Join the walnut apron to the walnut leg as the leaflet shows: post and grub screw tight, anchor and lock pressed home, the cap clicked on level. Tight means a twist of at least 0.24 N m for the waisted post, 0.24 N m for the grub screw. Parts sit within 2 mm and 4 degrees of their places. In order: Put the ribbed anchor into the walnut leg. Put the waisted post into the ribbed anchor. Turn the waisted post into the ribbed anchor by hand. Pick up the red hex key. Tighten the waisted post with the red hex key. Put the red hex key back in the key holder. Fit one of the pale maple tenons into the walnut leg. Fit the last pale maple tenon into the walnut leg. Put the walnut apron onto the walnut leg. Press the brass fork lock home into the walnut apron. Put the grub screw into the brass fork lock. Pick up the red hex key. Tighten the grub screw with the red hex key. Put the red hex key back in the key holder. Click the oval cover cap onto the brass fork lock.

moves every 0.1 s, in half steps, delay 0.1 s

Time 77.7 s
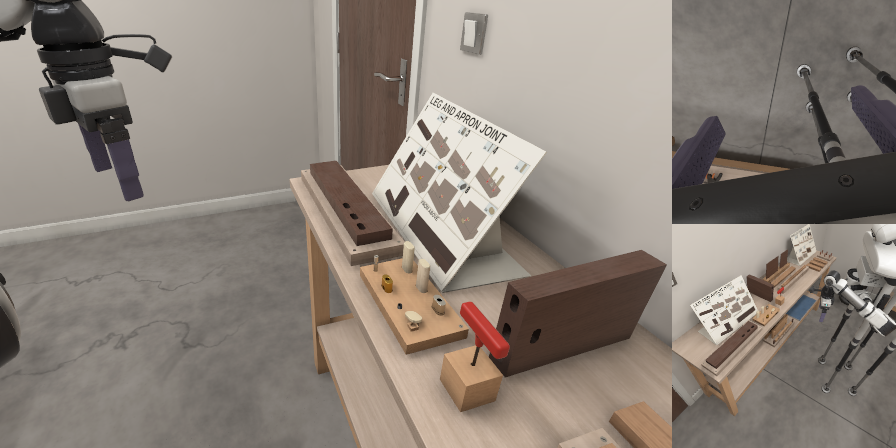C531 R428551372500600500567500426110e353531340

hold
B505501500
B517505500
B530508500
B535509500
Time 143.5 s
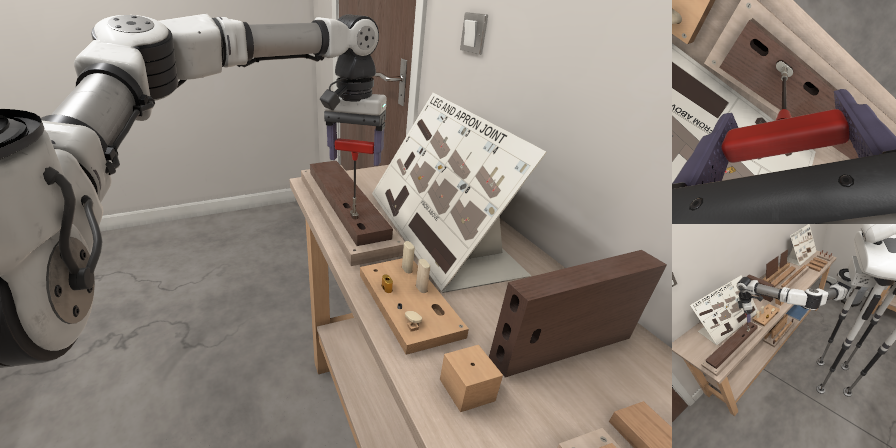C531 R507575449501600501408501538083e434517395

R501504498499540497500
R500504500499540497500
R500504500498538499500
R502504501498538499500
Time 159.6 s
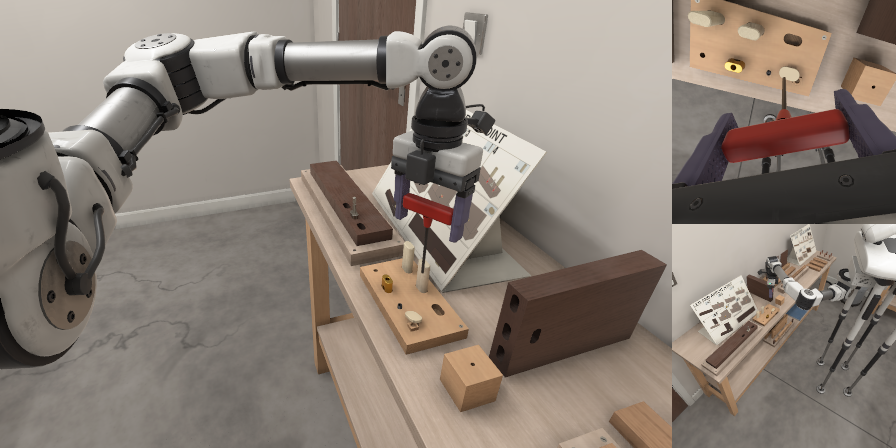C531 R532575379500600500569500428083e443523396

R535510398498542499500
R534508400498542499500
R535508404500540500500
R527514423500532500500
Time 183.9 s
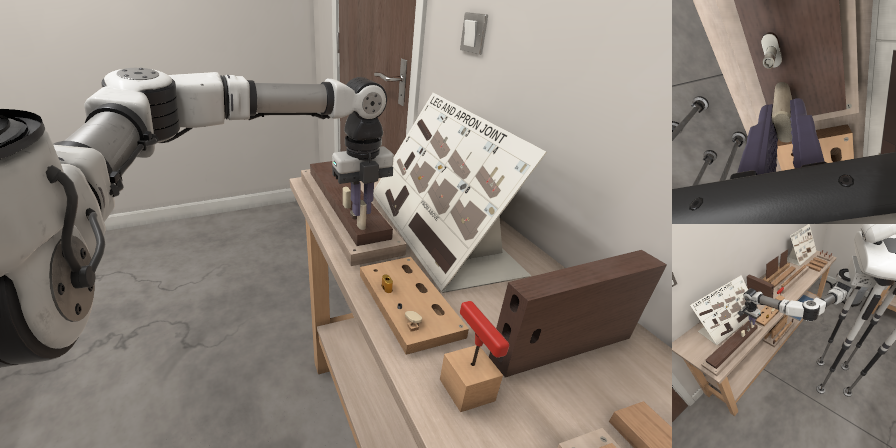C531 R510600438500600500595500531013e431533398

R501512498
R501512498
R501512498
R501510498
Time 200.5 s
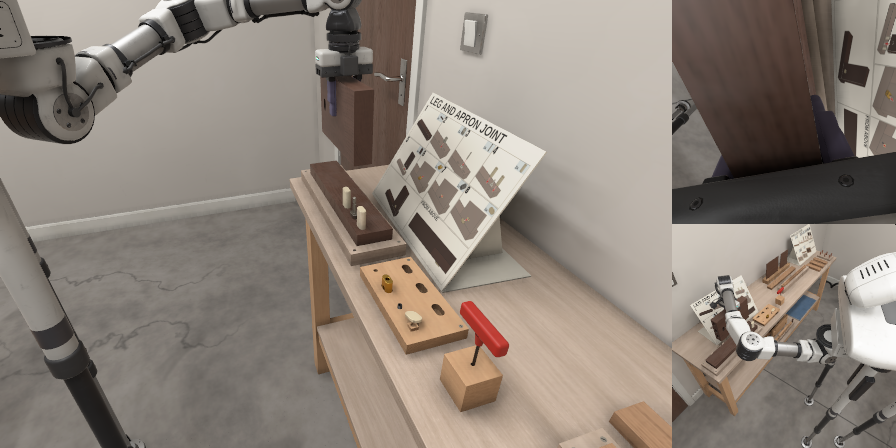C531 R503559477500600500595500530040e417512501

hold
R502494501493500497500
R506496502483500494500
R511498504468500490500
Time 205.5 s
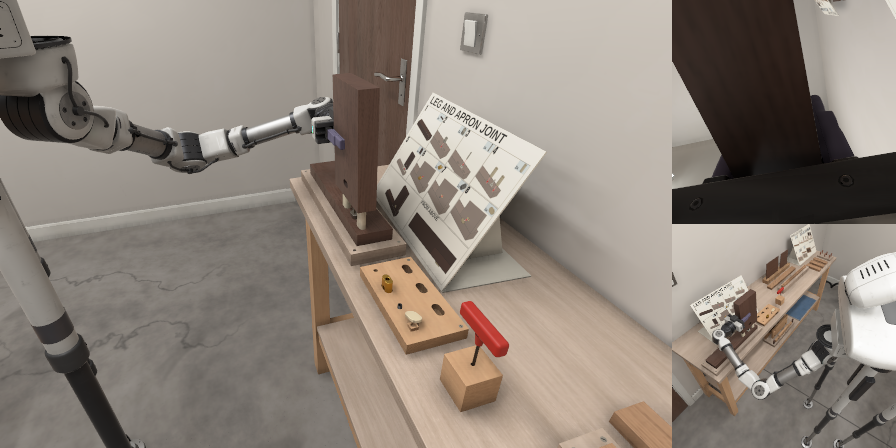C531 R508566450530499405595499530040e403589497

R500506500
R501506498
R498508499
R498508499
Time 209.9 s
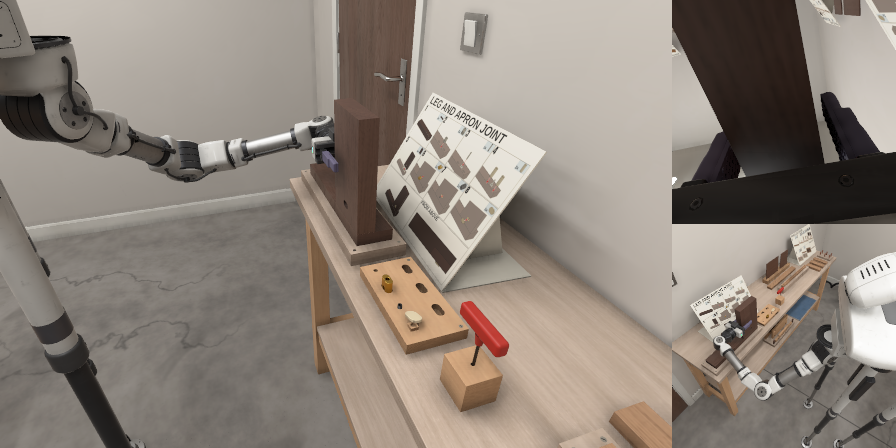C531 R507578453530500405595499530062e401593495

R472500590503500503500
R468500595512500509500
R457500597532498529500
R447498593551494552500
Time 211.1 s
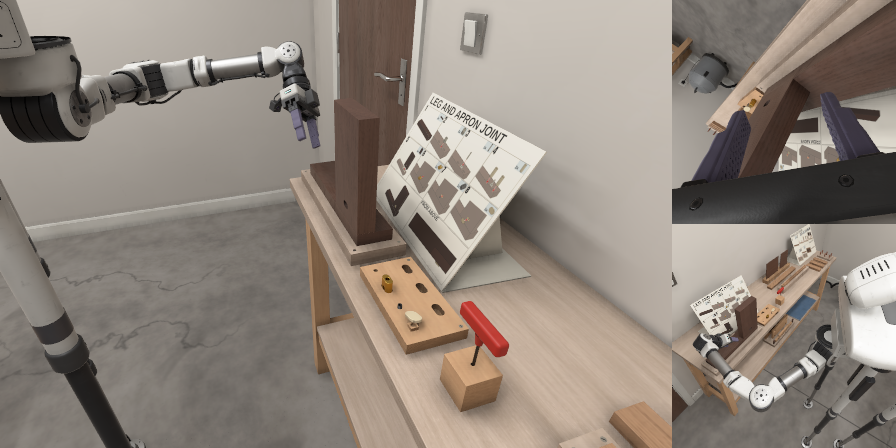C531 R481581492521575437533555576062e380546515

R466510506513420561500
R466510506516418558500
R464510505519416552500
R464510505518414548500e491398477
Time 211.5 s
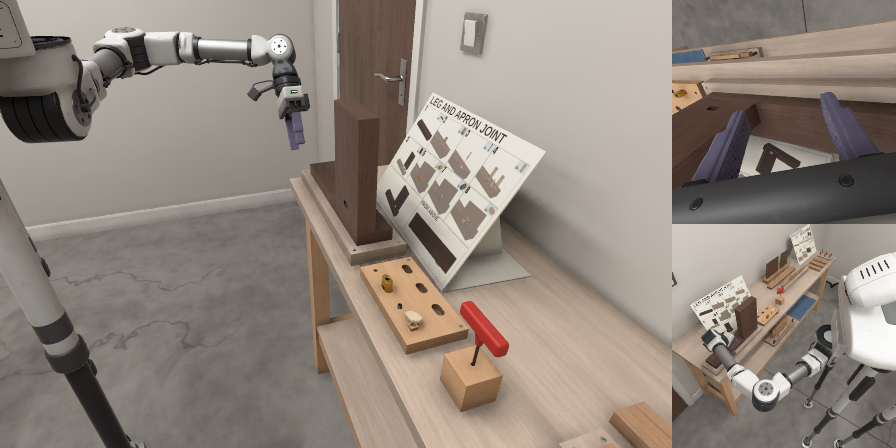C531 R473583493515588455463547580062e375527514

R463510507518410541500e493420478
R465508508520408538500e487464489
R466510506524408533500e486494497
R467508507524408526500e487500499
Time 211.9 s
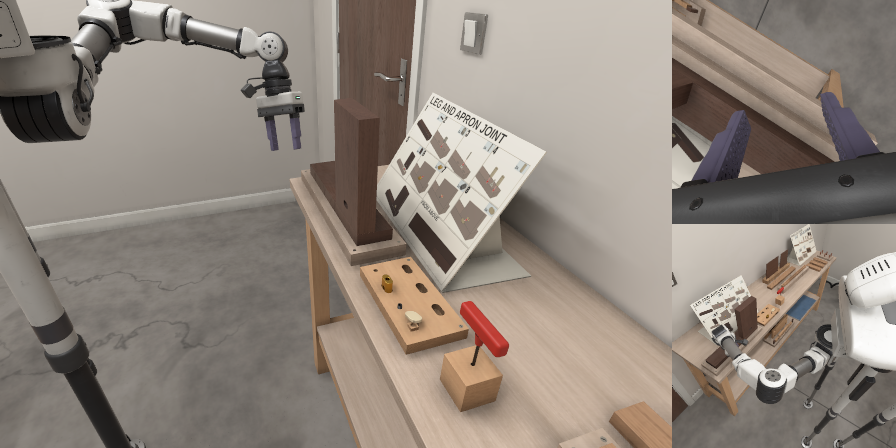C531 R466586494508597475411518542062e373512510

R470506506524416520500e489502500
R472506506520428514500e496498499
R481504504516448508500e499492497
R489502502510466506500e500498500
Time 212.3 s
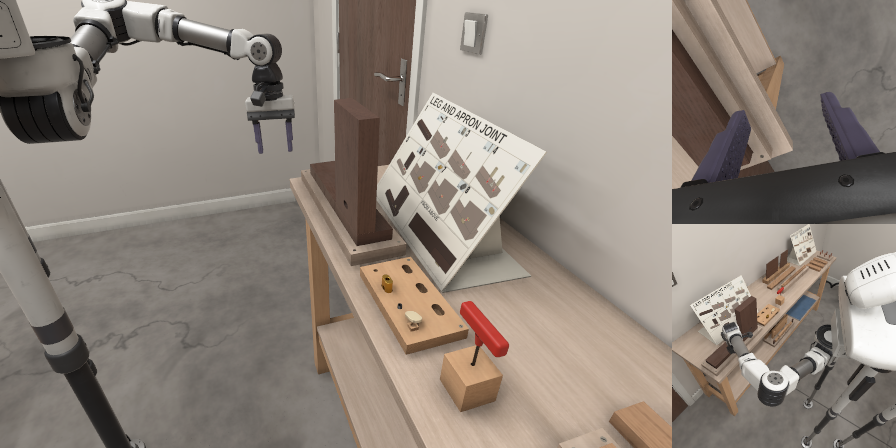C531 R459587495502600495401501485062e371512510

Re501506503
hold
R500500500500500500500
hold
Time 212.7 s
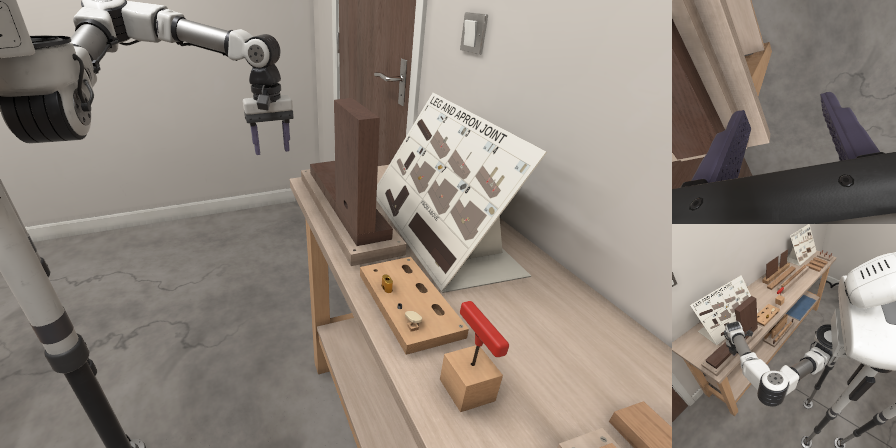C531 R458588496500600500405500470062e371512510

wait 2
B499498500
B498495500
R500500500 B496491500
B494488500
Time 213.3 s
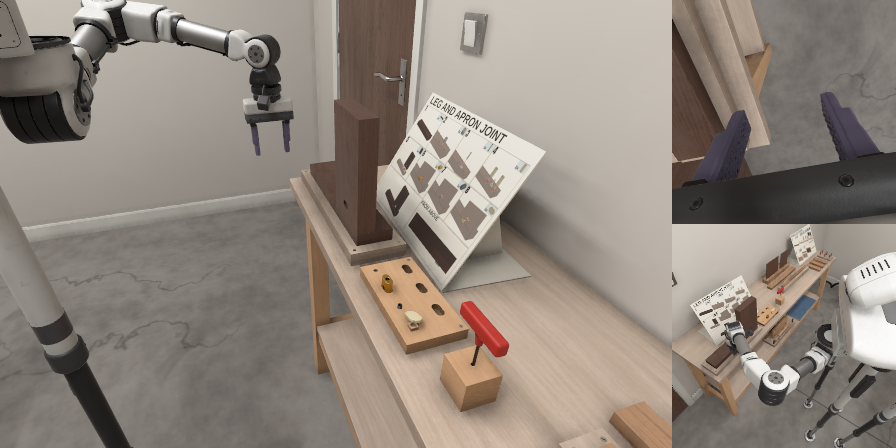C531 R458588494500600499405500470062e372512508

B492485500
B490481500
B489478500
B488475500
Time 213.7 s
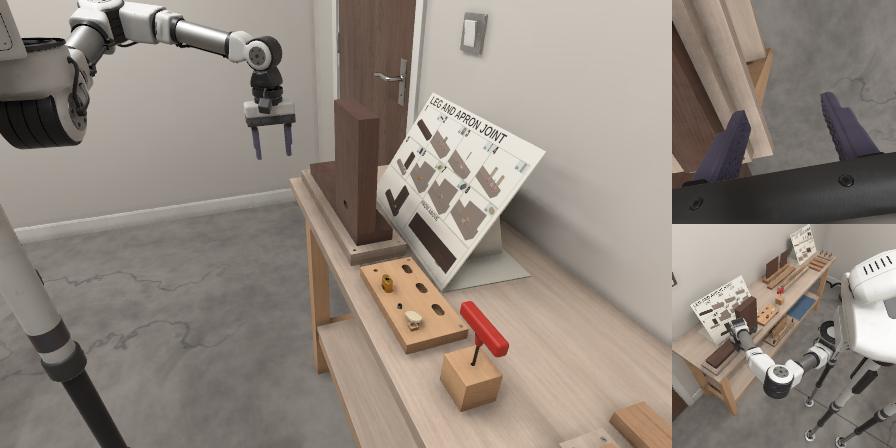C531 R460588487500600499405500470062e373512503

B486473500
B485470500
B483467500
B482464500
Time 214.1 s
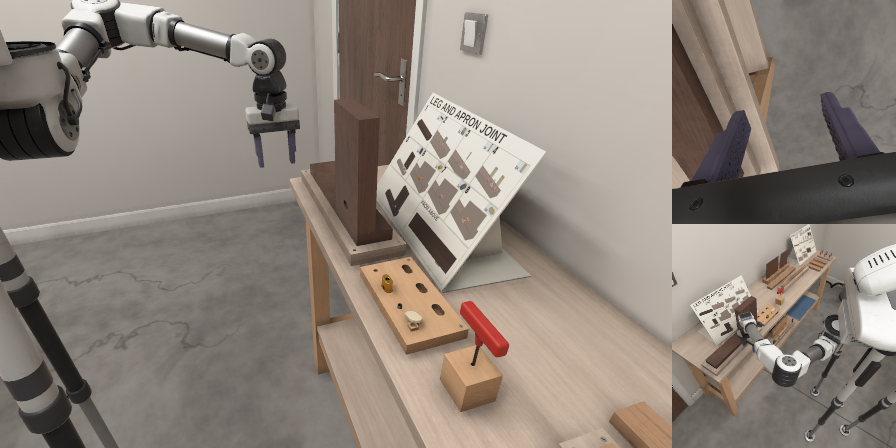C531 R464588472500600499405500470062e377512487

B481462500
B480460500
B479459499
B479457499
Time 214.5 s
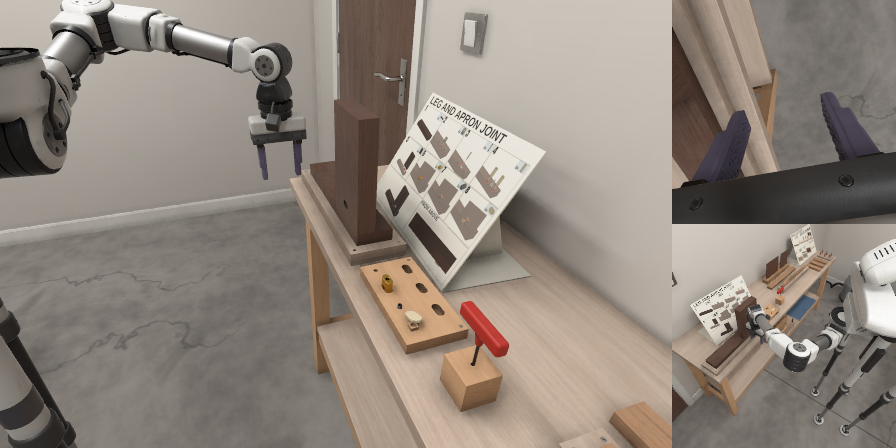C531 R469588457500600499405500470062e381512474

B478456500
B478455500
B477454500
B477453500
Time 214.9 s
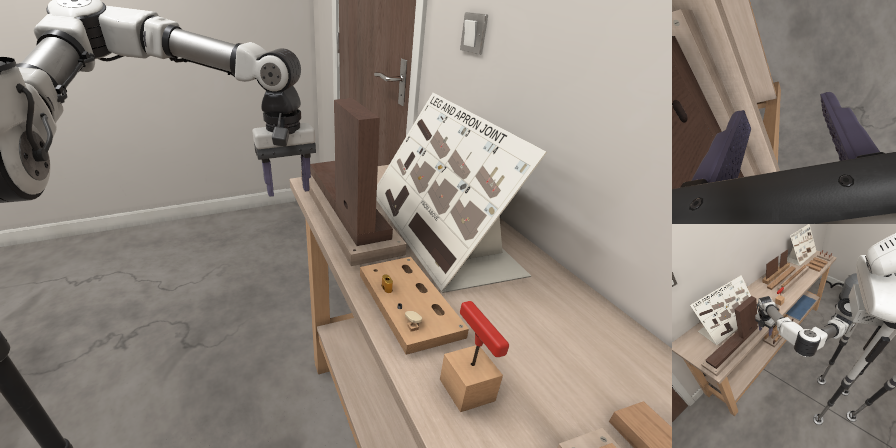C531 R474588437500600500405500470062e387512454

B476453500
B476453500
B476453500
B477454500
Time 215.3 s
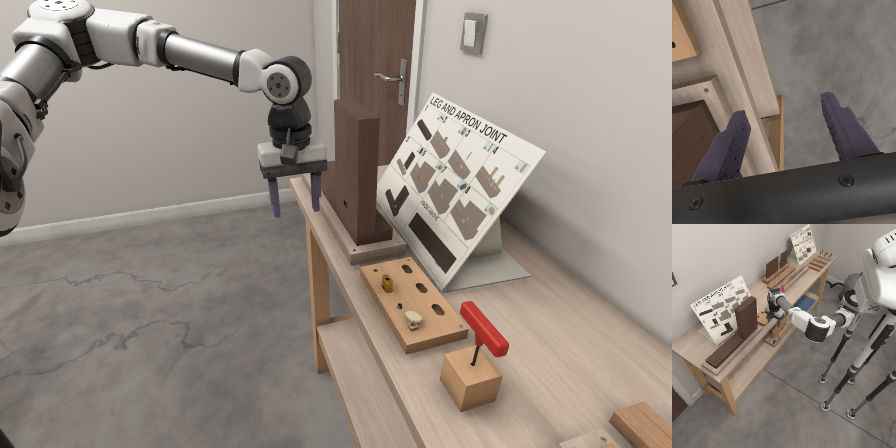C531 R480588415500600500405500470062e392512433

B478454500
B478455500
B478457500
B479459499
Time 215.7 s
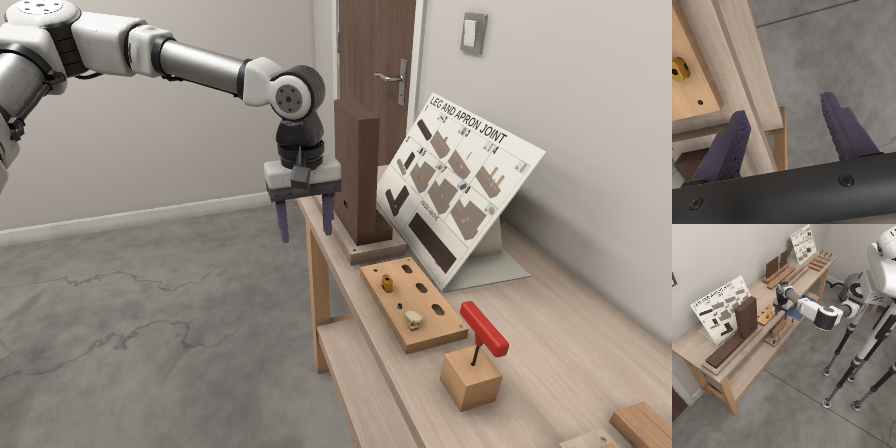C531 R487588392500600500405500470062e400512407

B480460499
B481461500
B482463500
B483466500
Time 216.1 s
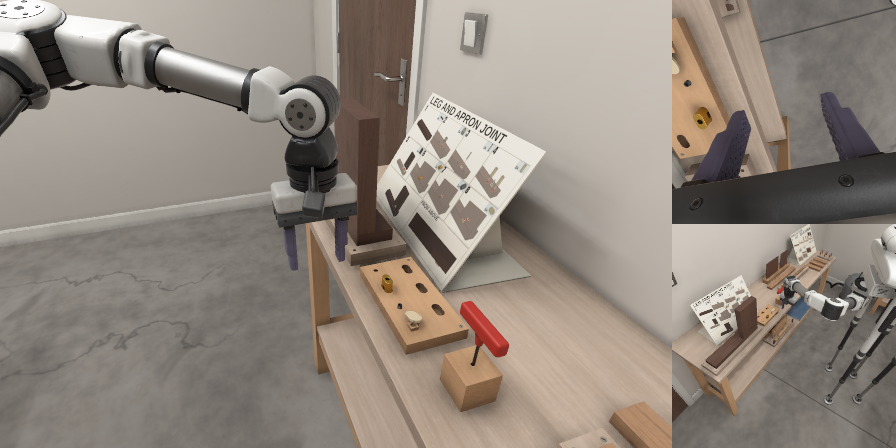C531 R492588375500600500404500470062e405512390

B484469500
B486472500
B487475500
B489477500
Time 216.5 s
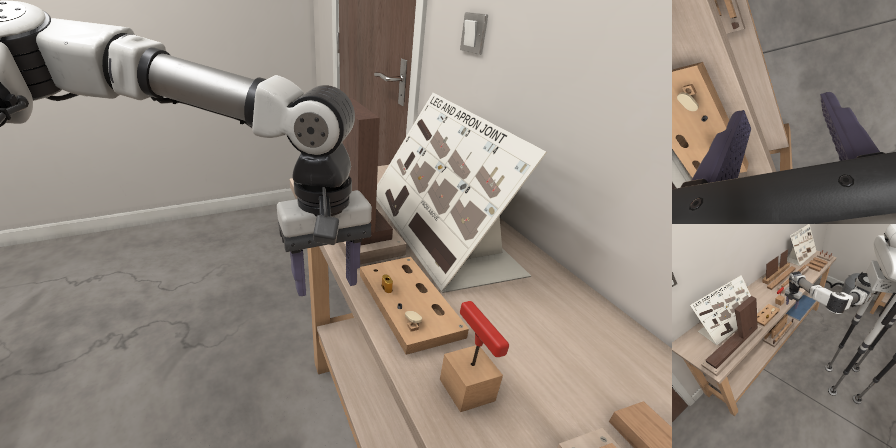C531 R495588362500600500404500470062e408512377

B490480500
B492484500
B493487500
B495490500
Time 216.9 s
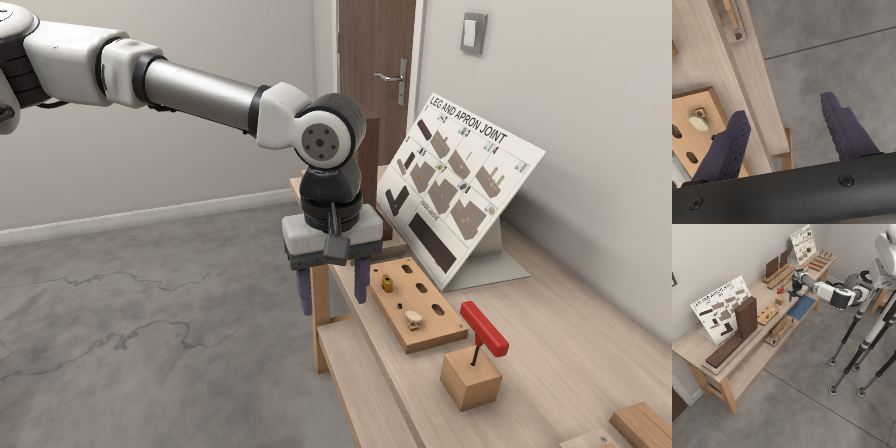C531 R497588354500600500404500470062e410512369

B497494500
hold
hold
hold
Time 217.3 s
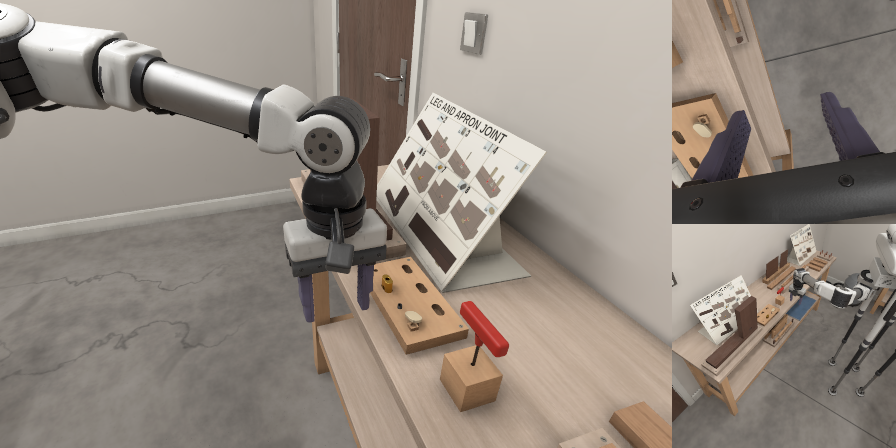C531 R497588353500600500404500470062e411512367

hold
hold
R505502510500500500476
R510504523
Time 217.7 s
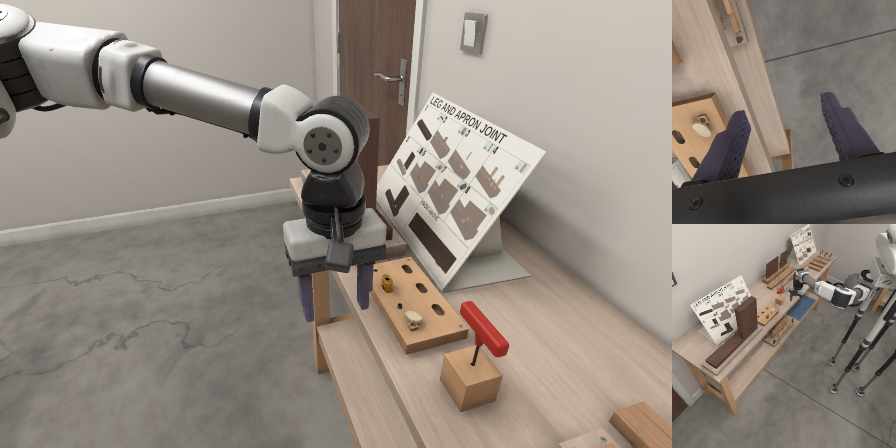C531 R498588353500600500404500470062e411512367

R520510542
R528514560
R538518579
R543518589503500499500
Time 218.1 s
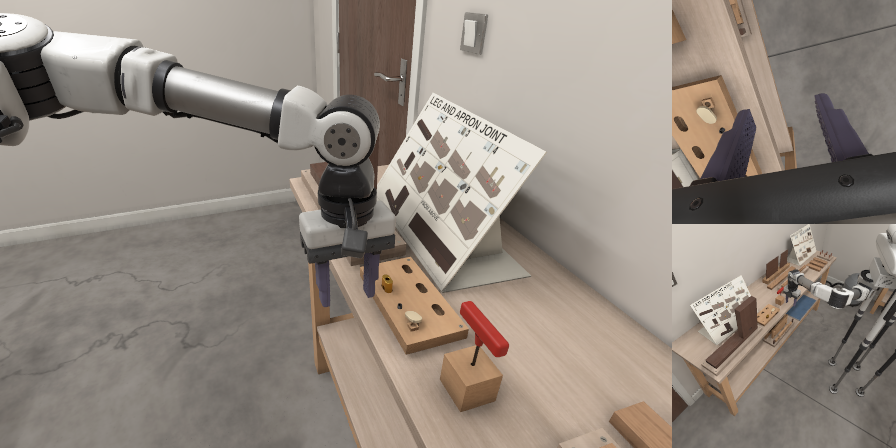C531 R502590363500600499404499470045e413515368

R545520594
R545520594
R547520595
R547524591
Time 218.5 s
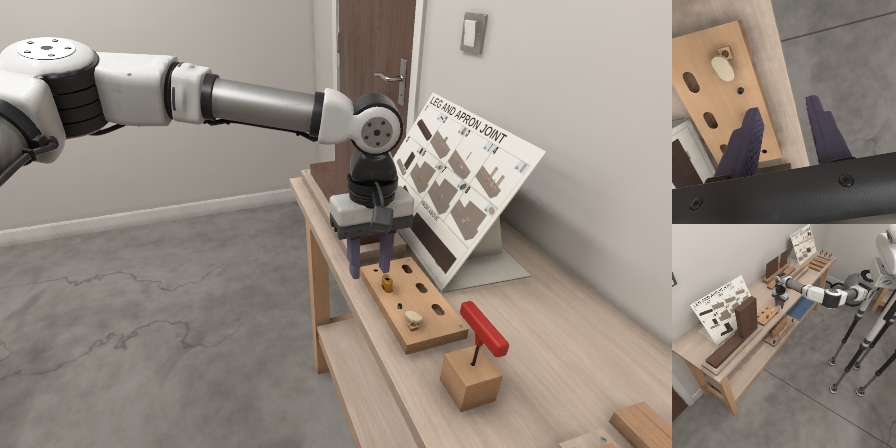C531 R513594385500600500404500470038e425522370

R546532571
R543538551503498499500
R532534527
R521524512
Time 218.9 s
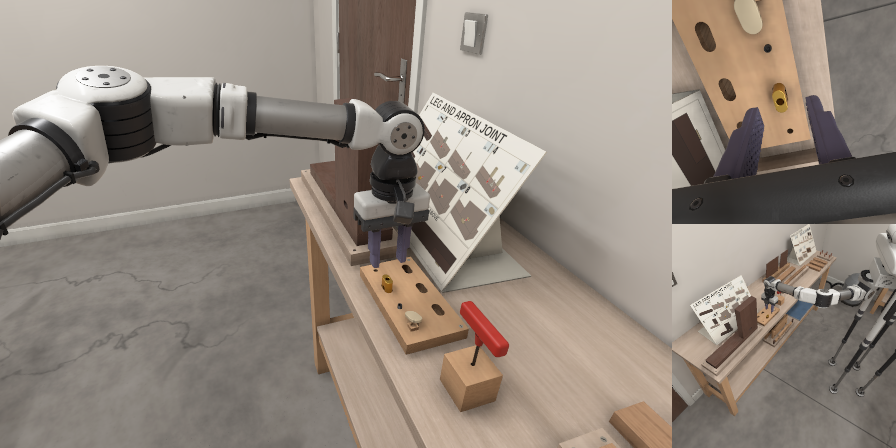C531 R521601396500600500405500470038e436529369

R509512504
R504504501
hold
hold
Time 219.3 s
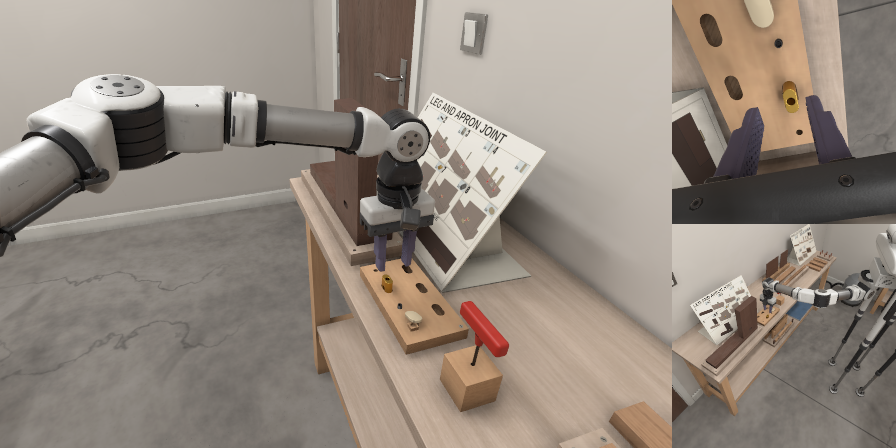C531 R522603397501600501405501470038e438530369

hold
R497508503
R493520506
R490536509
R490546509500502500500
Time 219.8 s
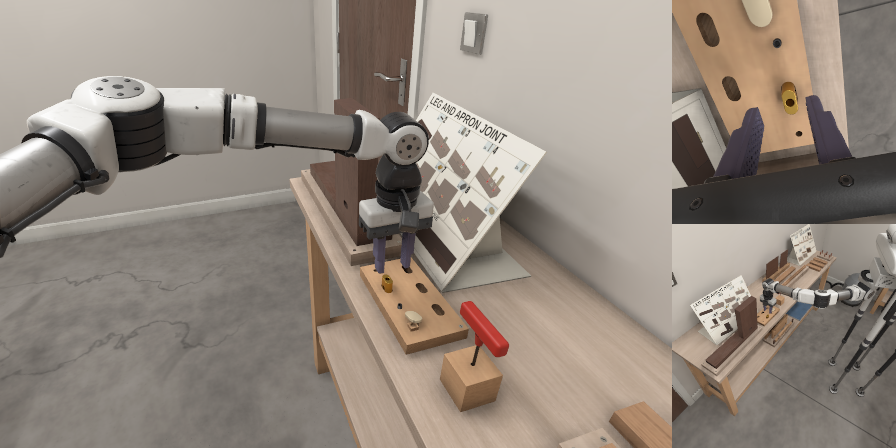C531 R521605398501600501405501470038e437532369

R493544506
R497532503
R500516500
hold
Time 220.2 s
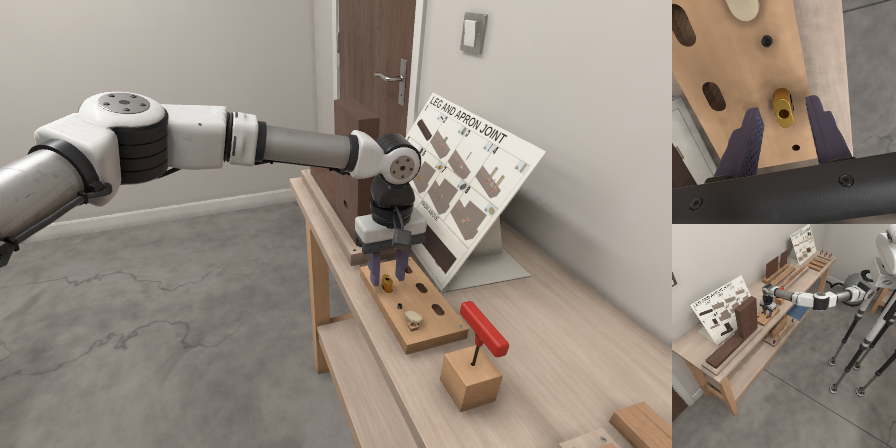C531 R520613399501600501404501470038e437536370

hold
hold
R500500500500500500462
hold
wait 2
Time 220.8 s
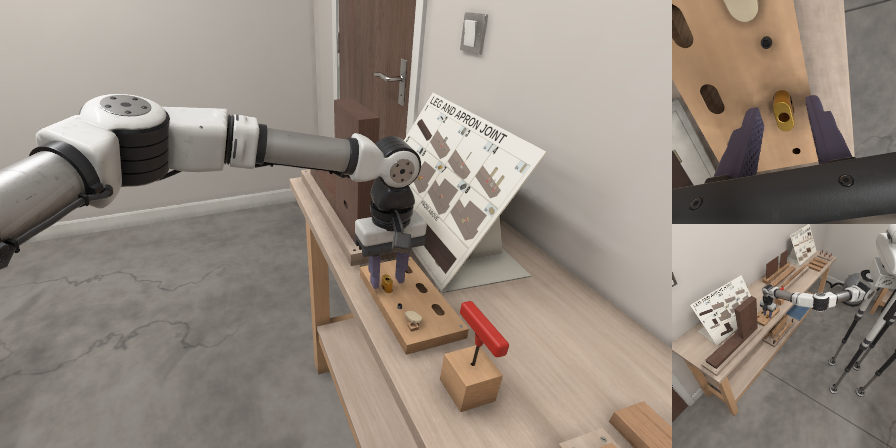C531 R520613399501600501404501470036e437536370

hold
hold
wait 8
R500490500
R500476500
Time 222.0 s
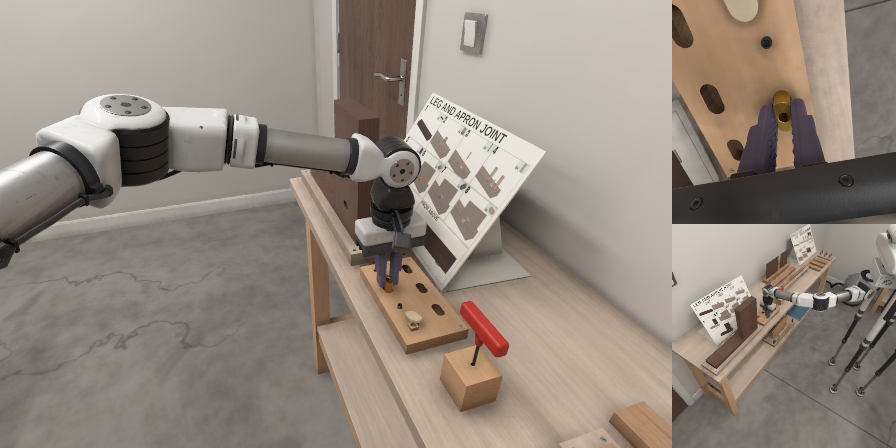C531 R520613399501600501404501470013e437536370

R497454503499500497500
R490442505495502492500
R474450512486510475500
R456468520478516457500
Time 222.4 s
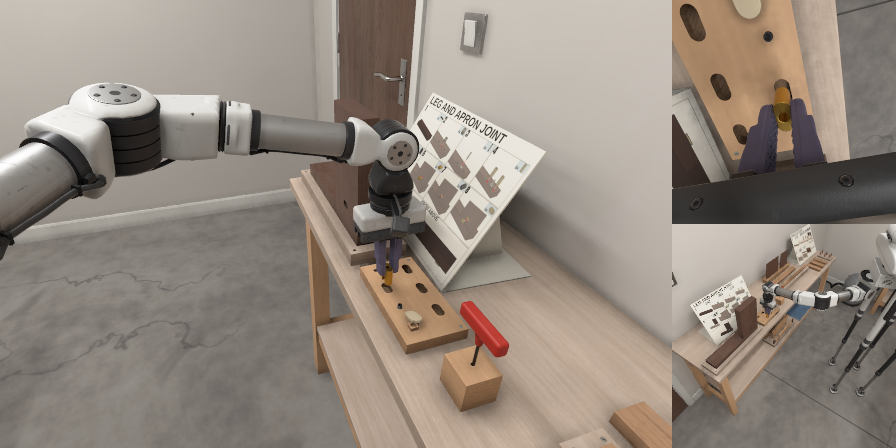C531 R519605399503600499404503471013e434532370

R435484529472522438500
R426486536472524423500e336614491
R423488550479518410500e348642472
R429490563491508407500e376652450
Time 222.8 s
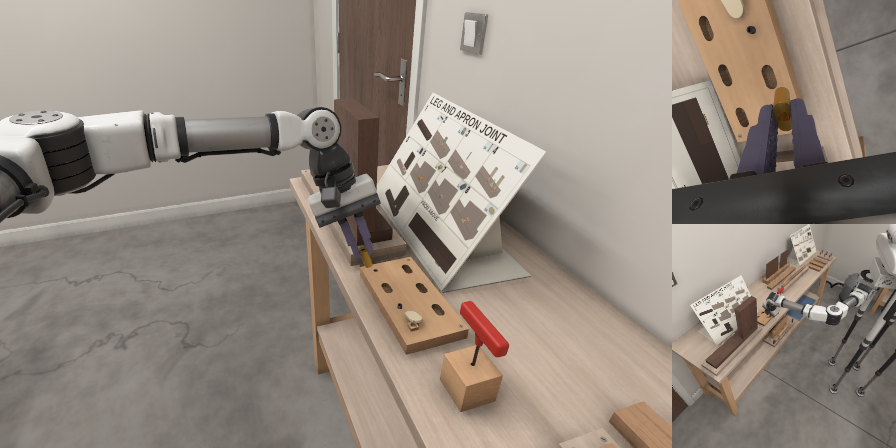C531 R506600405547585478412544483013e398552369

R445494577510488407500
R461496590525470411500
R474500597535454419500
R479500599537448426500
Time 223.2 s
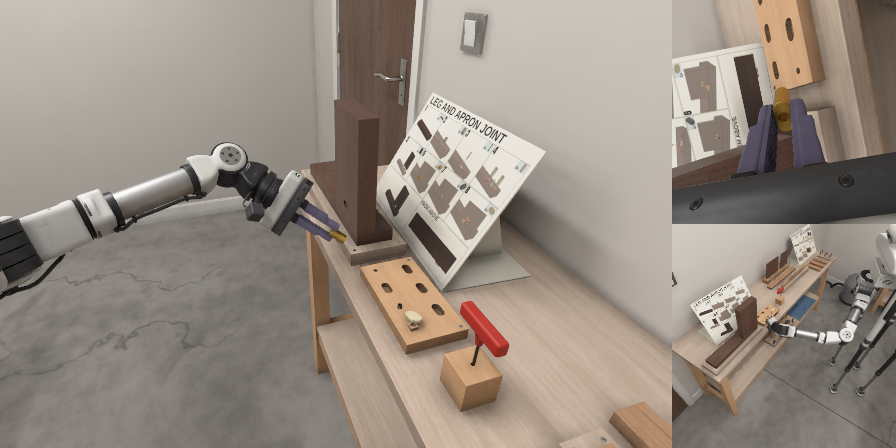C531 R495598422591541493458590485013e384583354

R489502590534452440500
R496508578525460456500
R505508555514474475500
R509508533504488489500
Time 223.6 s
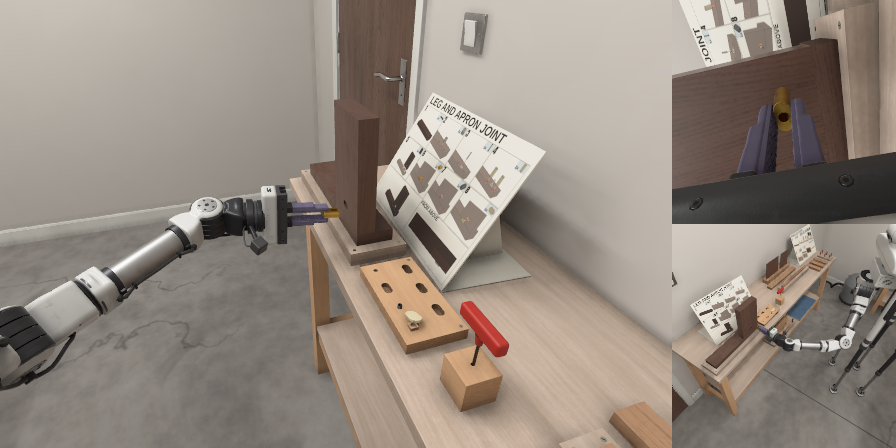C531 R492598440596502527498600499013e393601344

R510504514501496496500
hold
hold
hold
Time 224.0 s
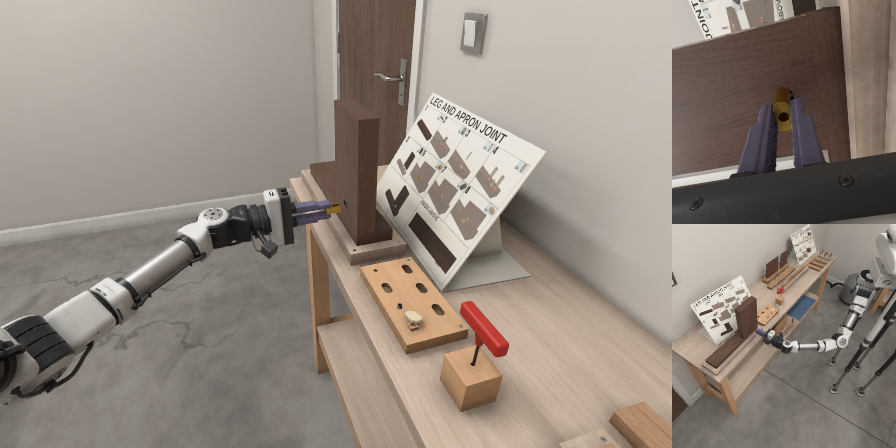C531 R493599443595499530501600501013e395601345

hold
R504500501
R504500506
R503500508
R503502508
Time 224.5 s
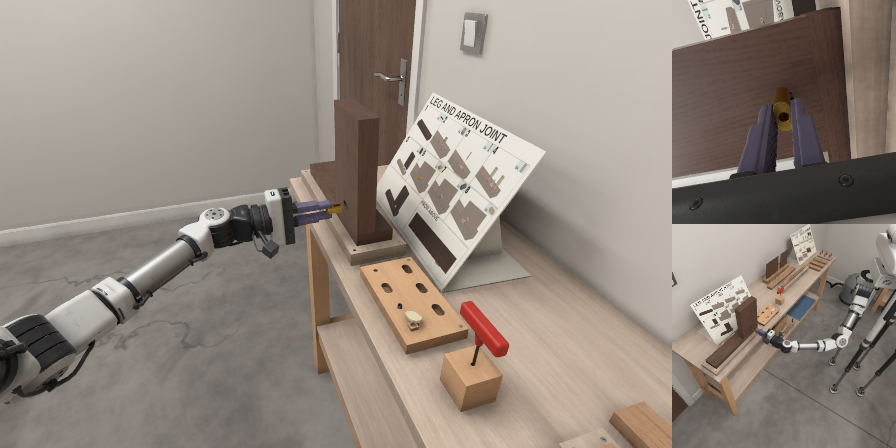C531 R494599443595499530501600501013e396601345

R505502508
R507500509
R507500509
R507500509
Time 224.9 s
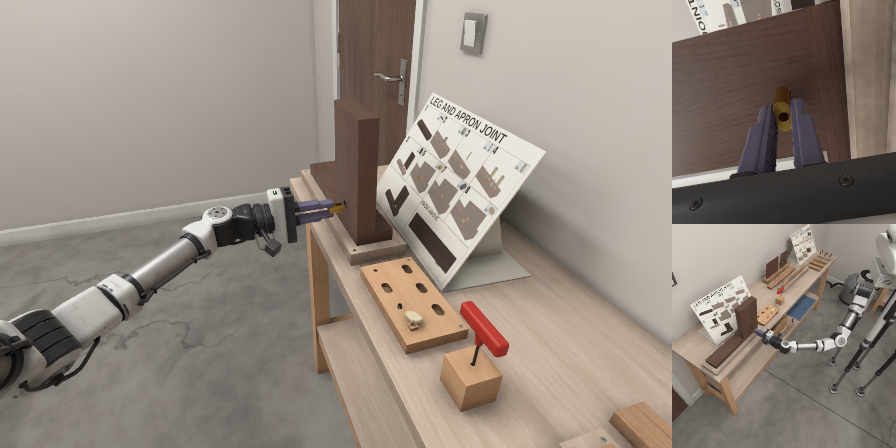C531 R495599445595499530501600500013e398600347

R508502507
R509502505
R509500504
R512500502
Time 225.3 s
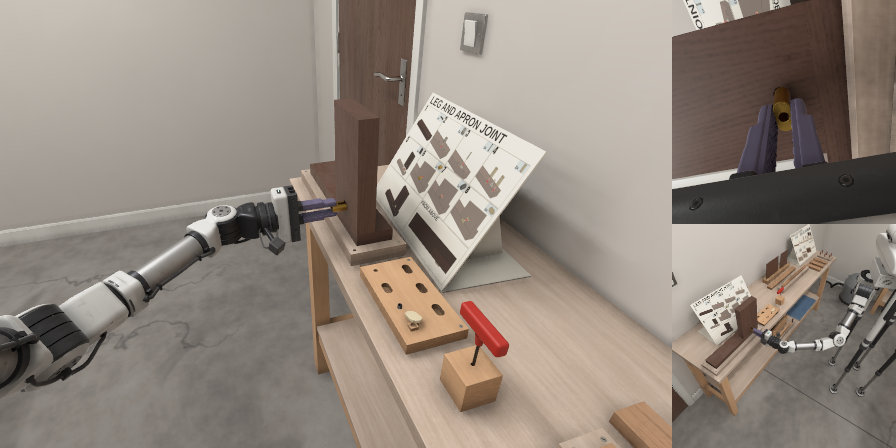C531 R496600446595499530501600500013e399599348

R514502503
R512502502
R512502502499500502500
R512502502
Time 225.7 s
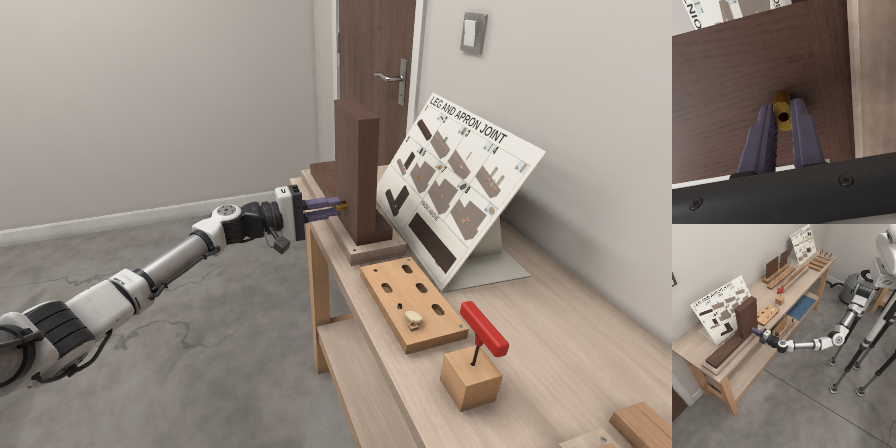C531 R499599447595499530501600501013e401599349

R511502504
R511502504
R511502504
R511502504
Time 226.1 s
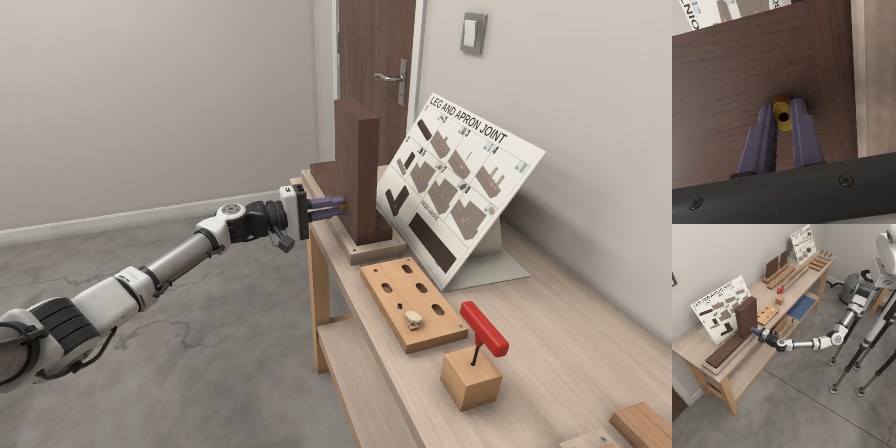C531 R501599448595499530500600501013e403598350

R509502504
R500500500
hold
hold
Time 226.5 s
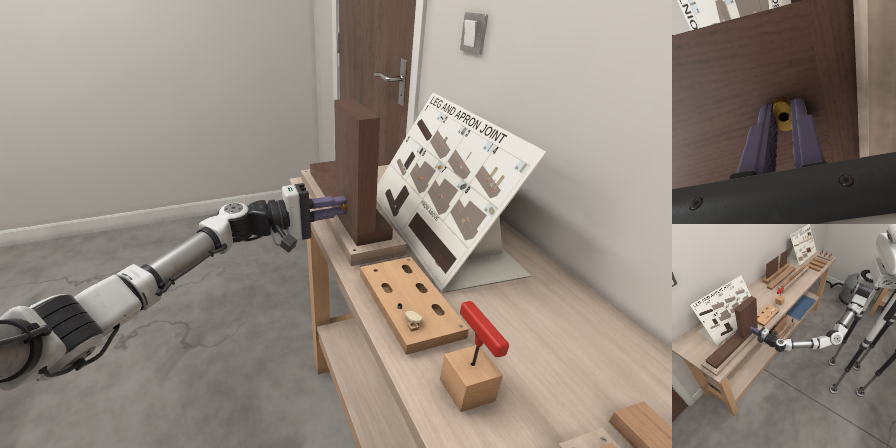C531 R502599448595500530500600501013e403597351

hold
hold
hold
R500502500500500500510
R500502500500500500508
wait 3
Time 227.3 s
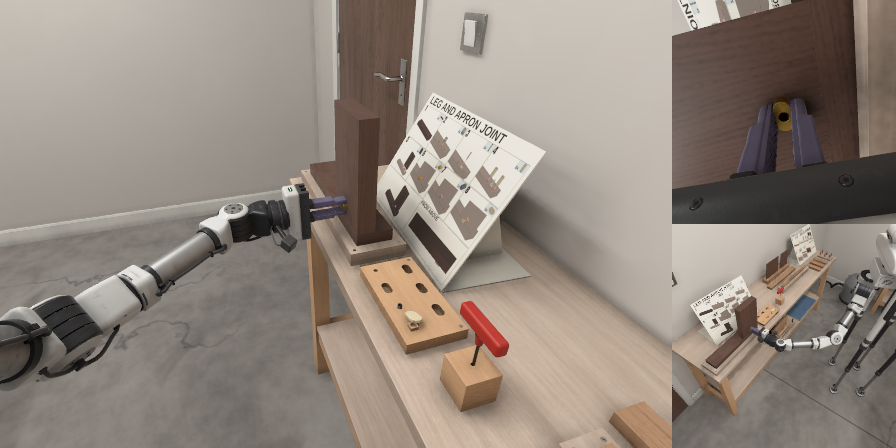C531 R502599448595499530500600501018e403597351

hold
hold
R494498498
R488500498
R482500495
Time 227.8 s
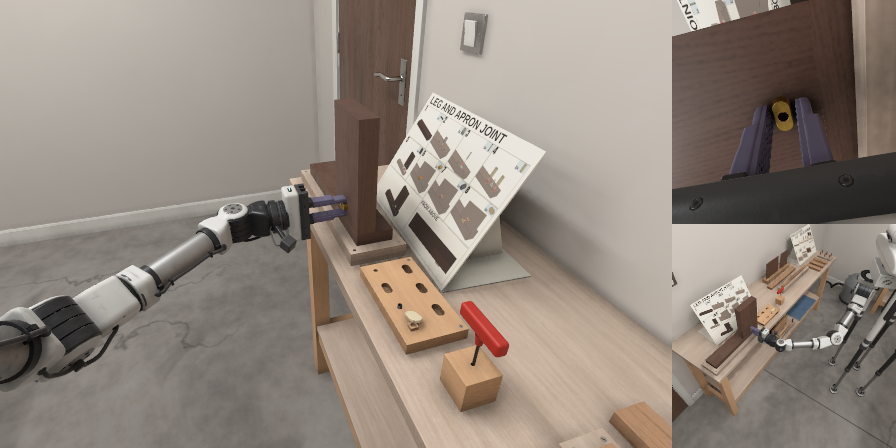C531 R501599448595500530500600500021e403598350

R482500495
R489500496
hold
hold
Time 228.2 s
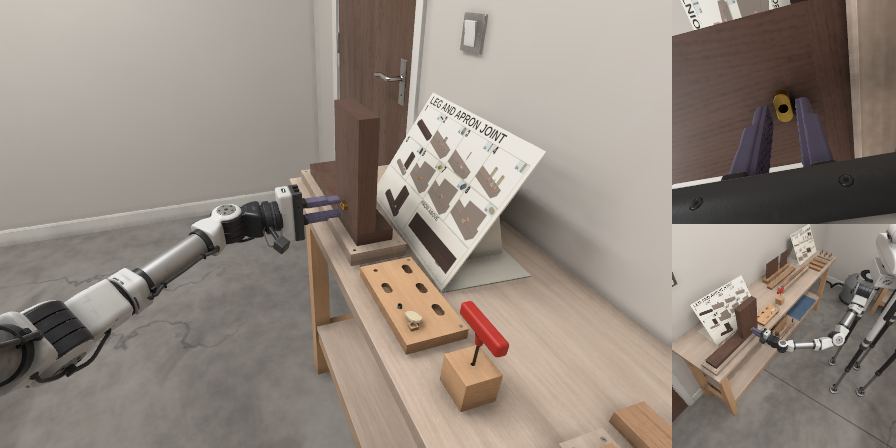C531 R498600447595500530500600500021e401599349

R500500500500500500479
hold
hold
hold
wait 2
